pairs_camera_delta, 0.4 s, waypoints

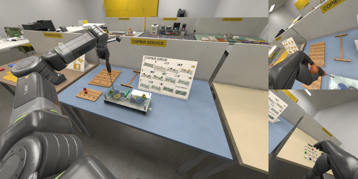R 575 282 212, 26 47 85, 50 -81 30, 96, tips 15 -12 123, 21 106 124, 4 106 125, -13 107 122, -28 104 102. L -186 -184 696, 2 77 64, 27 61 -75, 12, tips 15 -26 124, 16 -61 125, 7 -45 62, -11 -43 56, -22 -42 51. Base. Head 37 38. Camera 590, -2 -77 -64

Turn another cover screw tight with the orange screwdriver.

R: position x=+0 y=+0 z=+1 thumb thumb_x=+0 thumb_y=+0 thumb_z=+0 ring ring_x=+0 ring_y=+0 ring_z=+0 | L: position x=+4 y=-2 z=+0 rotation rx=+1.2 ry=+28.1 rz=+22.9 grip=-12 thumb thumb_x=+1 thumb_y=-10 thumb_z=-2 index index_x=+2 index_y=+10 index_z=-3 middle middle_x=+0 middle_y=+0 middle_z=+0 ring ring_x=+0 ring_y=+0 ring_z=+0 little little_x=+0 little_y=+0 little_z=+0 | base forward=+0 left=+0 turn_left=+0.0
